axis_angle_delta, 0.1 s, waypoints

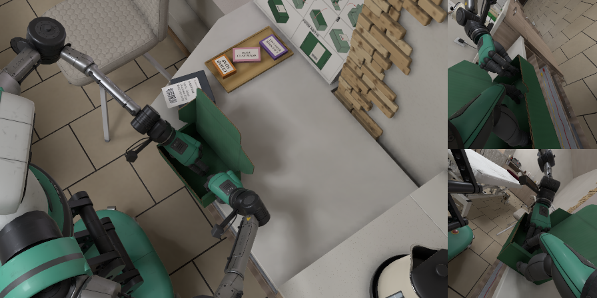R 474 -110 761, -3 22 -98, -12 97 22, 4, tips 14 42 123, 23 61 125, 5 61 125, -11 43 56, -22 42 51. L 466 21 737, 21 6 -98, -34 94 -2, 71, tips 11 -5 124, 22 -95 125, 6 -86 125, -10 -42 59, -22 -41 53. Base. Camera 298 -542 2041, 19 38 -90, 85 -53 -5

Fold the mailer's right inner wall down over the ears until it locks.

right position: 0.1 0.2 -1.2; rotation: 0.40 0.83 -0.38 0.5; gripper: 0.0; thumb: 0.4 2.8 -1.5; index: -0.1 -1.0 -0.4; middle: 0.0 -1.2 -0.6; ring: 0.0 0.0 -0.1; little: 0.1 0.0 0.0
left position: -0.2 0.3 -1.3; rotation: 0.75 0.59 0.30 0.9; gripper: 5.6; thumb: 0.4 -0.5 0.1; index: 0.1 0.6 0.1; middle: 0.0 0.0 0.0; ring: 0.0 0.0 0.1; little: 0.1 0.1 0.2
base: 0.0 0.0 0.0
